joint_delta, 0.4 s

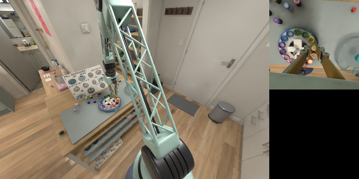R joints 16 38 112 0 30 -13, 707 -199 92, 0 0 -100, -6 -100 0, 25. Torso joints 166. Base. Camera 41 150 746, 55 -54 -64, -70 -71 0

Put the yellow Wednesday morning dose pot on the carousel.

R502500501508497491511 B500500500
